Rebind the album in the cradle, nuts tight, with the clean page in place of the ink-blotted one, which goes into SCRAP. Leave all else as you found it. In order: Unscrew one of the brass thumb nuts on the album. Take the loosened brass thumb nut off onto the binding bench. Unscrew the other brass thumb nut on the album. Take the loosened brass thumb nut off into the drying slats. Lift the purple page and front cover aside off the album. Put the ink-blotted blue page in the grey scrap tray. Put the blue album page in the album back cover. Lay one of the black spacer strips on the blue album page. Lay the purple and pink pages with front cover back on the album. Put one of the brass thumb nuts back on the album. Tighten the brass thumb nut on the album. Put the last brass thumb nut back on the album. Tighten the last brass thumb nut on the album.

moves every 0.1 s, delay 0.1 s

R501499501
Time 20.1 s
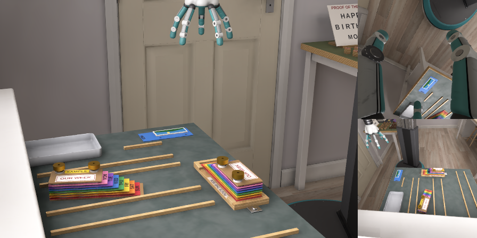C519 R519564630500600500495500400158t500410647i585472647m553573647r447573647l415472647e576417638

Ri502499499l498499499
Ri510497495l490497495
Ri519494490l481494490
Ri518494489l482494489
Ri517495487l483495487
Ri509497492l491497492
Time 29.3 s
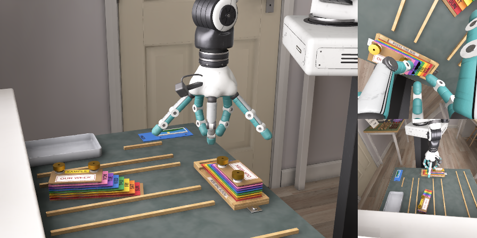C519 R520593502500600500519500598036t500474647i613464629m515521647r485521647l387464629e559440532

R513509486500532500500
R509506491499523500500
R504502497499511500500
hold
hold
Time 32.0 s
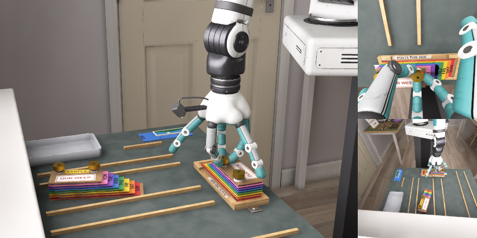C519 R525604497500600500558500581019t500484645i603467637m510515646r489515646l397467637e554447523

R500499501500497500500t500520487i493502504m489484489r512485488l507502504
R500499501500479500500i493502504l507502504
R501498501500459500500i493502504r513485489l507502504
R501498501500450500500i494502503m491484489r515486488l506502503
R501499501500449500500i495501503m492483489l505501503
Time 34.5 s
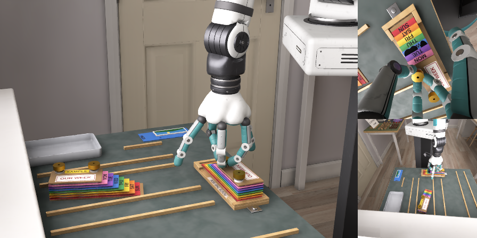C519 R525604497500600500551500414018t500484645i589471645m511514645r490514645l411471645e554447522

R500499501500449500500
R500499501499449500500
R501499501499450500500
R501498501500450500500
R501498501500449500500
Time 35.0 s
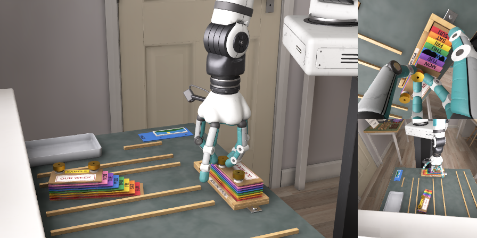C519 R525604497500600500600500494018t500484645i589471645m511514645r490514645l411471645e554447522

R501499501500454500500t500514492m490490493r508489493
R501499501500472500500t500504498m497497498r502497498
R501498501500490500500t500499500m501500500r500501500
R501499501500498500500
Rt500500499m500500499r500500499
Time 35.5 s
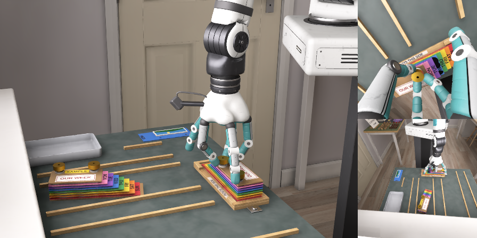C519 R525604497500600500588500547022t500482646i589471645m512515646r489515646l411471645e554447522

Rt500500499m500501499r500501499
R500499501499505500500t500497500m502503500r498503500
R500499501500524500500t500493500i509497495m504506500r497505500l491497495
R501499501500542500500i513496492m503505501r497504501l487496492
R501499500500549501500i513496492m501503501l487496492
R501499501500550501500t500499501i513496491m500501501l487496491
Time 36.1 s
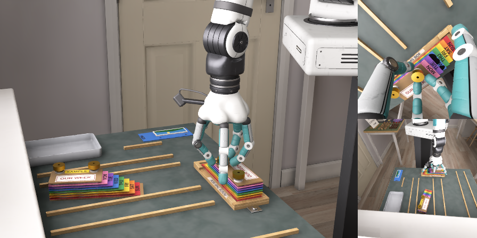C519 R525604497500600500599500514033t500476646i596468641m515520645r486520645l404468641e554447523

R501499501500551500500t500499501i511497492l489497492
R501499501500551500500i508498493l492498493
R500499501500551500500
R501499501500551500500i502499498l498499498
R501499501500550500500i502499498l498499498
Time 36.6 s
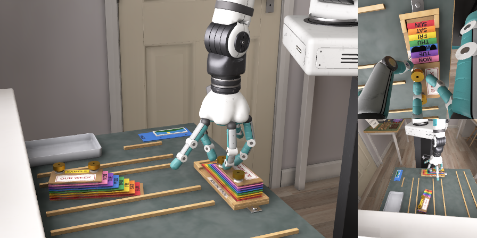C519 R525604497500600500568500426035t500474647i610465632m515521646r485520646l390465632e554447522

R501499500500550500500i504499496l496499496
R500499500500551500500i503499497l497499497
R500499501500551500500
R501499501500550500500i504499496l496499496
R501499501500550500500i503499497l497499497
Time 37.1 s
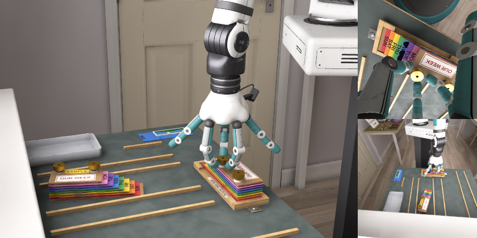C519 R525604497500600500477500403035t500474647i611464631m515521646r485520646l389464631e554447522

R501499501500551500500
R500499501500551500500
R500499501500551501500
R501499501500551501500
R501499501500550500500
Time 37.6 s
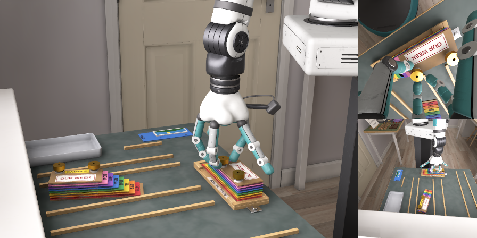C519 R525604497500600501406500465035t500474647i611464631m515521646r485520646l389464631e554447522

R501499501499550500500
R501499501499551500500
R501499501500551500500
R500499500500550500500
R500499500500550500500
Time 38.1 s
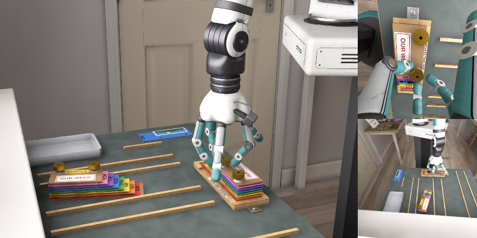C519 R525604497500600500418500558035t500474647i611464631m515521646r485520646l389464631e554447523

R501499501500551500500
R501499501500551500500
R501499501500550500500
R501499501500550500500t500504500i501499499m498498500r501498501l499499499
R501499501500551500500t500505500m498496500r502497501
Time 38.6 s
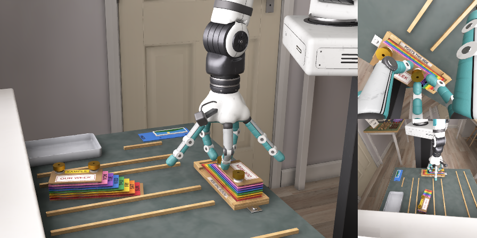C519 R525604497501600500502500600035t500474647i611464631m515521646r485520646l389464631e554447523

R500499501500544500500t500505500m498496500r503496500
R500499501500524501500t500505500i501500499m497496500r503495500l499500499
R501499501500507501500t500504500m497496500r503496500
R501499501500501500500t500504498m498497498r503497498
Rt500509495i498501502m495494496r505493495l502501502
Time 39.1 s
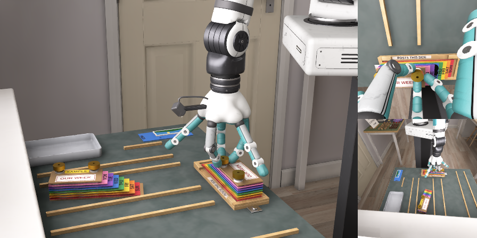C519 R525604497500600500559500581023t500481647i612464630m512516647r488516647l388464630e554447523

Rt500508496i495502505r504494496l505502505
R501499500t500509495i493502506m495493496r505493496l507502506
R501499500500493500500t500512493i493502506m493491494r507490494l507502506
R501499501500474500500i494502504l506502504
R501498501500457500500t500512493i496501503m493491494l504501503
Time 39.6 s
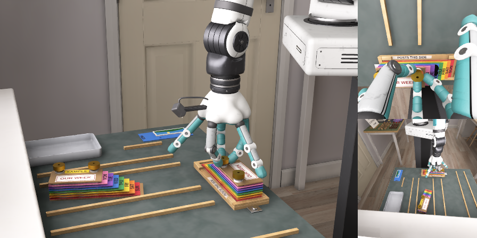C519 R525604497500600500555500583019t500484645i605466636m511515646r489514646l395466636e554447523

R501498501500451500500i496501503r508491493l504501503
R501499501500450500500t500513493i495502503m493490494r509491493l505502503
R500499501500449500500i499501501l501501501
R500499501500449500500i500501500l500501500
R501499501499450500500i499500501l501500501
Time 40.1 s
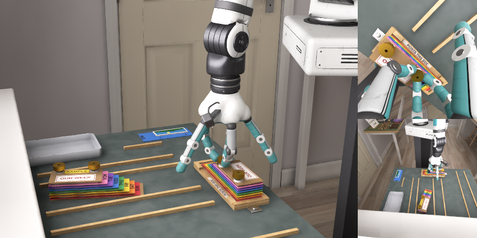C519 R525604497500600500469500595019t500484645i598468641m510515645r489514646l402468641e554447522

R501498501499450500500i499500500r509491494l501500500
R501498501500449500500
R501499501500449500500
R501499500500450500500t500511494i497501502m494491495r508491494l503501502
R501499501500450500500i495501503r508492494l505502503
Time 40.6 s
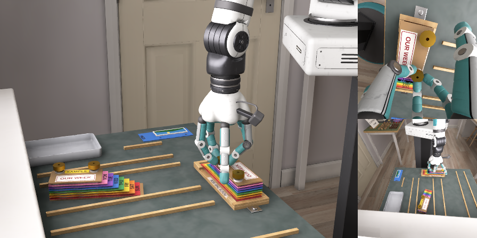C519 R525604497500600500404500527019t500484645i598468641m510515645r489514646l402468641e554447523

R500499501500449500500
R500499501500449500500t500510494i498501501m494492495l502501501
R501499501500450500500l502500501
R501499500500450500500i499500500r508493495
R501499500500449500500i499500500
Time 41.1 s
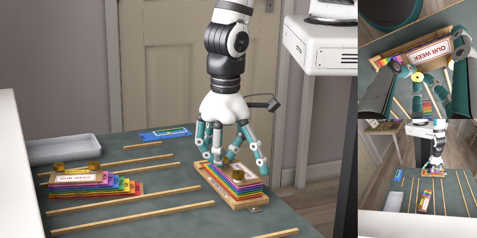C519 R525604497500600500423500436019t500484645i593470644m511515646r489514646l407470644e554447522

R501499501500449500500t500511494i498501501r508492494
R501499501500450500500
R501499501500450500500i497501501m494491495
R501499501500449500500
R501499501500449500500
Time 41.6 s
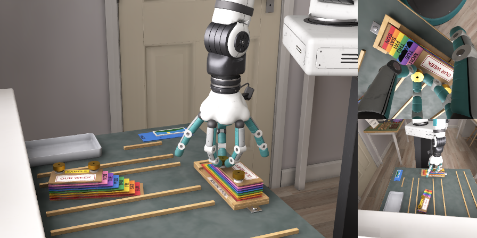C519 R525604497500600500509500400019t500484645i590471645m510515646r489514646l408470644e554447522

R501499501500450500500
R501499501500450500500
R501499501500449500500
R501499501500449500500
R501499501500450500500
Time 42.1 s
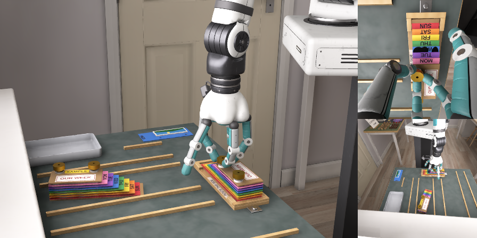C519 R525604497500600500588500452019t500484645i589471645m510514646r489514646l408470644e554447523

R501499501500450500500
R501499501499449500500
R501499501499457500500t500506497m496495497r505496497
R501499501500476500500t500501500m499499500r501499500
R501499501500492500500t500499500m500501500r500501500
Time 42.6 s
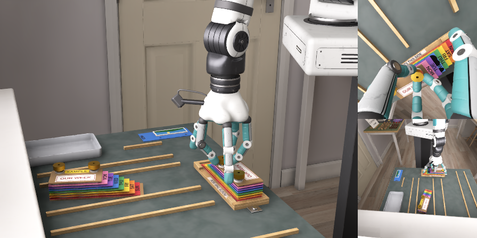C519 R525604497500600500591500541019t500483646i589471645m511514646r489514646l408470644e554447523

Rm501501500r500501500
R501500501500500500500t500500499r500501499
Rt500499499m501501499r499501499
R501499500500508500500t500496500m502503500r498503500
R501499500500528500500t500493500i511497494m503505500r497505500l491497494
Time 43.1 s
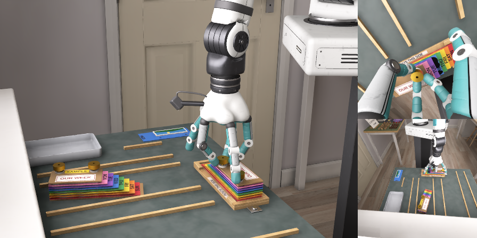C519 R525604497500600500588500547023t500481646i589471645m512516646r488515646l408470644e554447523

R500499501500544500500t500494501i516495491m503504501r497504501l485495490
R500499501500550500500i516495490r498503501l484495489
R501499501500551500500i513496490l488496491
R501499501500551501500i509497493l493498494
R501499501500551501500i506498495r500501500
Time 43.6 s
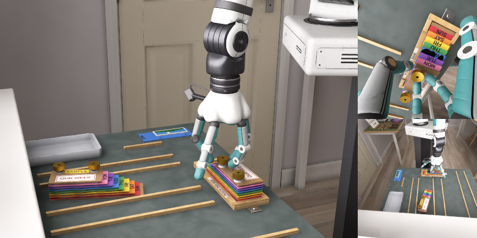C519 R525604497500600500596500472035t500474646i606466635m515520646r485520646l391464633e554447523

R501499500500550500500
R501499501500550500500l497499497
R500499501500551500500i502499498l497499497
R500499501500551500500
R501499501500551500500
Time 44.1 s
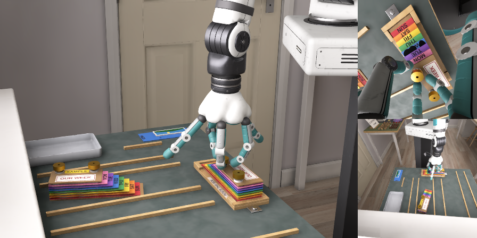C519 R525604497500600500531500405035t500474647i611464631m515520646r485521646l389464631e554447523

R501499500500550500500i501500499
R501499500500550500500
R500499501500551500500
R500499501500551500500
R501499501500551500500i502499498
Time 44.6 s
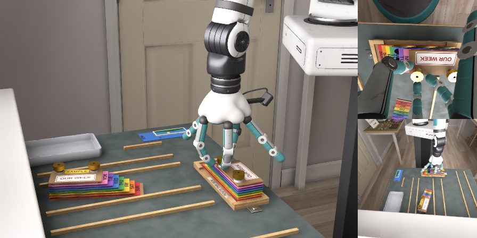C519 R525604497500600501438501421035t500474647i612464631m515520646r485521646l389464631e554447522

R501499501500550501500
R501499501500550501500
R501499501499551500500i500500499
R500499501499551500500
R500499501500550500500i501500499
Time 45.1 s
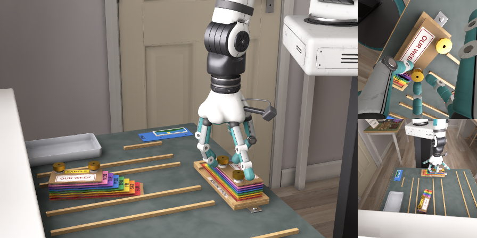C519 R525604497500600500400500507035t500474647i613463629m515520646r485521646l389464631e554447523

R501499501500550500500i502499498
R501499501500551500500
R501499501500551500500i503499497
R501499501500550500500
R501499501500550500500
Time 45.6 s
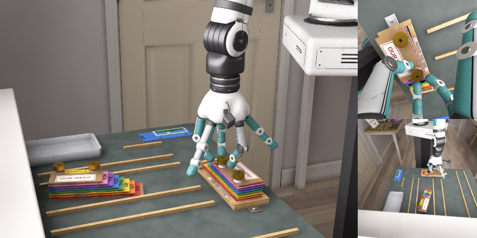C519 R525603497501600500450500586035t500474647i611464631m515520646r485521646l389464631e554447523

R500499500500551501500t500501500i502499498
R500499500500551501500t500504500m498497500r502497500
R501499501500550500500t500505500r503496500
R501500501500541500500t500505500i501500499m497496500r503496500
R501500501500521500500t500505500m497496500r503496500
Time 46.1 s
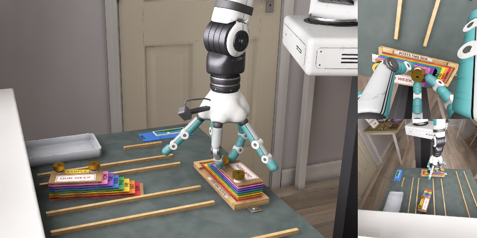C519 R525603497500600500543500590030t500477647i612463630m514519646r486519647l389464631e554447523

Rt500501499m499499499r501499499l499500499
Rt500509495i499500500m495494496r505493496l501500500
Rt500514492i497501503m493490493r508489493l503501503
R501499501500490500500t500520488i495502504m490485490r511485490l505502504
R501498501500470500500t500521487i494502504m489484489r511484489l505502504
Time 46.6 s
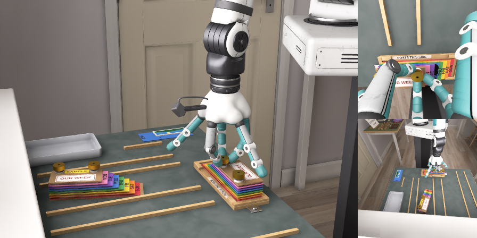C519 R525604497500600500559500581020t500482645i608465633m510515645r489515645l392465633e554447523

R500498501500455500500i495502504l505502504
R500498501500450500500i494502504m490485490l506502504
R501499501499449500500t500519488i494502504m491485490r510486490l506502504
R501499501499449500500i494502504m492484490l505501503
R501498501500450500500t500518489i493502504m493484491r510488491l505502503
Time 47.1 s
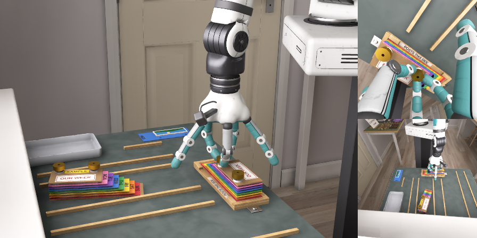C519 R525604497500600500484500599018t500483645i600468640m509515645r490513645l400468640e554447523

R501498500500450500500
R500499500500449500500r510489491l504501502
R500499501500449500500t500517490i497501501r510489492l504501502
R501499501500450500500
R501499501500450500500i497501501m493484491r509489492l504501502
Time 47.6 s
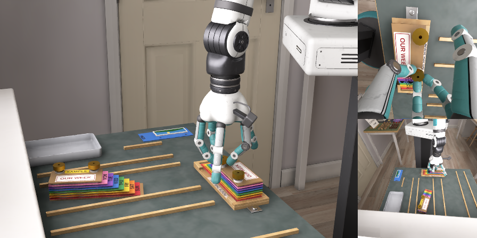C519 R525604497500600500409500542018t500483645i592470644m510515645r490513645l406470643e554447523

R501499501500449500500
R501499501500449500500
R501498500500450500500t500516491m493485491
R501498500500450500500r509490493
R501499501500449500500m494485491
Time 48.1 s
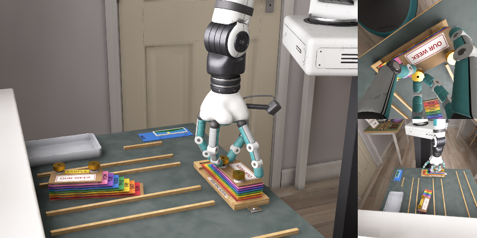C519 R525604497500600500414500449018t500483645i590471645m510515645r490513645l410471645e554447523

R501499501500449500500r508490493
R501499501500450500500
R501499501500450500500
R501499501500449500500t500515491m494486492r507491494
R501499501500449500500
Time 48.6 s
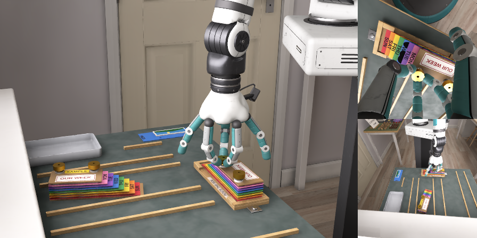C519 R525604497500600500493500400018t500483645i590471645m510515645r491513645l410471645e554447523

R501499501500450500500
R501499501500450500500
R501499501500449500500t500514492
R501499502500449500500
R501499502500450500500
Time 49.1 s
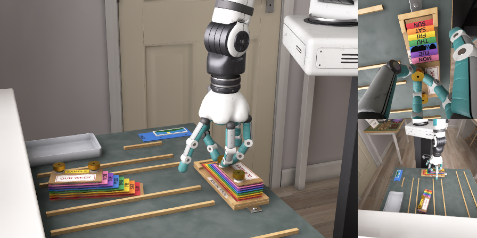C519 R525604496500600500579500439018t500483645i590471645m510515645r490513645l410471645e554447523

R501499501500450500500
R501499501500449500500
R500499501499449500500
R500499501499461500500t500507496m497493496r504496497
R500499501500480500500t500499500m500499500r500499500
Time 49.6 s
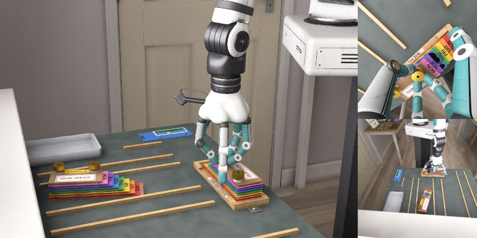C519 R525604497500600500595500531018t500483646i590471645m510515645r490513645l410471645e554447523

Rm501500500r500501500
Rm501500500r500501500
Rt500500499m501501500
Rt500499500r500501500
R501499500500511500500t500495500i502500499m503503499r497504499l499500499
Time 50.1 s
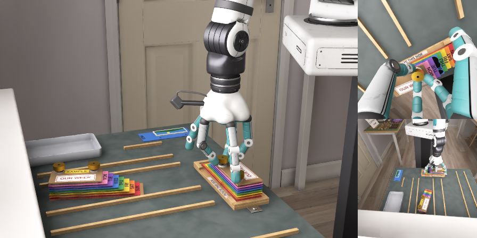C519 R525604497500600500588500547023t500481646i590471645m512517646r489515646l410471645e554447523

R501499501500532500500t500494501i511496494m504505500r496505500l488496493
R501499501500546500500i516495491m503504501r496505501l485495491
R501499501500550500500i513496492l485495490
R500499501500551500500t500499500i512496491l488496491
R500499501500551501500i508497493l492497493
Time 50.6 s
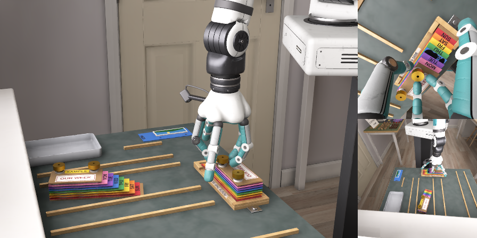C519 R525604497500600500599500487035t500475646i604467637m515521646r485521646l396466637e554447523

R501499501500550501500i506498495l495499495
R501499500500550500500
R501500501500551500500i503499497l498500498
R501500501500551500500i502499498
R501499501500551500500
